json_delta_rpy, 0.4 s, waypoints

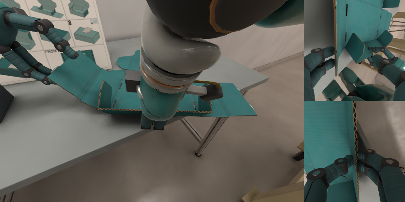R 362 4 46, 38 13 -91, -92 3 -38, 0, tips 0 -8 145, 12 6 146, -12 6 147. L 425 192 125, 0 -72 -69, 0 -69 72, 61, tips 0 39 146, 12 -39 146, -12 -39 147. Base. Head 0 44. Camera 190 0 246, 72 0 -70, 0 -100 0

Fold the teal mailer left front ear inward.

{"right": {"position": {"x": 0.1, "y": -0.6, "z": -1.0}, "rotation": {"roll": 0.0, "pitch": 0.2, "yaw": -0.1}, "thumb": {"thumb_x": 0.0, "thumb_y": 24.2, "thumb_z": -14.9}, "index": {"index_x": 0.0, "index_y": -20.2, "index_z": -10.9}, "middle": {"middle_x": 0.0, "middle_y": -22.6, "middle_z": -12.7}}, "left": {"position": {"x": 0.4, "y": -72.3, "z": 35.5}, "rotation": {"roll": -0.1, "pitch": 0.0, "yaw": 0.0}, "grip": 0.47, "thumb": {"thumb_x": 0.0, "thumb_y": -0.1, "thumb_z": 0.0}, "index": {"index_x": 0.0, "index_y": 1.0, "index_z": -0.2}, "middle": {"middle_x": 0.0, "middle_y": 2.0, "middle_z": 0.0}}, "base": {"forward": 0.2, "left": 0.0, "turn_left": 0.0}, "head": {"pan": -0.1, "tilt": -0.1}}
